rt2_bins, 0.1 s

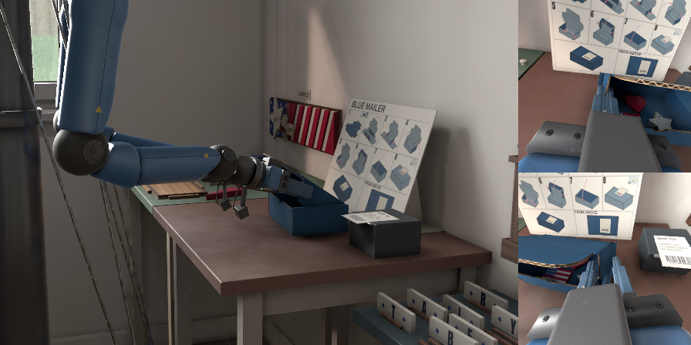R 499 -92 109, 91 16 -37, 23 -96 14, 29. L 522 111 92, 97 -10 -23, -10 -100 0, 2. Base. Camera -81 -1502 427, 32 93 -18, 95 -32 0

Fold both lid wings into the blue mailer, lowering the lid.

0 122 126 131 128 128 128 191 128 128 128 128 128 128 255 128 128 128
